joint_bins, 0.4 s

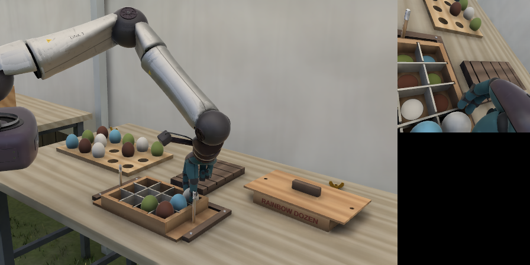R joints -8 72 -53 87 86 89 -146, 512 -97 55, -7 2 -100, 24 97 0, 47, tips 15 16 125, 24 78 126, 6 78 126, -10 41 61, -22 40 55. Torso joints 735. Base. Camera 153 -1003 515, 37 88 -29, 93 -37 3

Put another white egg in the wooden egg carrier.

101 104 121 149 123 125 141 125 128 128 128 128 129 128 128 129 127 128 128 129 128 128 129 129 128 128 128
